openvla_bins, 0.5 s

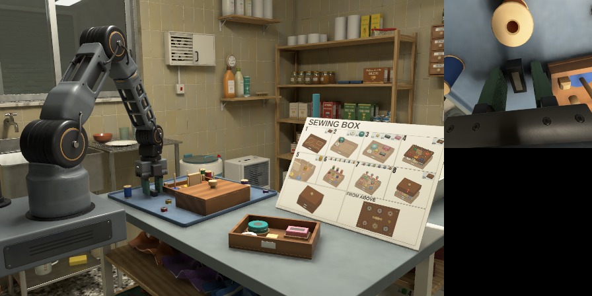R -237 142 1312, 2 99 17, 80 -12 59, 35. Base. Camera 381, -2 -99 -17

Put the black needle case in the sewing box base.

128 128 128 128 128 128 39 128 128 128
